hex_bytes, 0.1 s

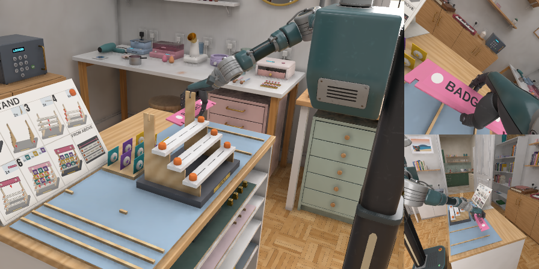R -14 502 1375, -15 99 8, -87 -17 47, 58, tips 15 11 124, 24 84 125, 6 84 125, -10 42 56, -22 42 51. Base. Camera 624, 2 40 92, 100 -4 0

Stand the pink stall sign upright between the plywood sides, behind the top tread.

89E83671171E8008118D18008008007F47F1801800800800800800800800800800800800800
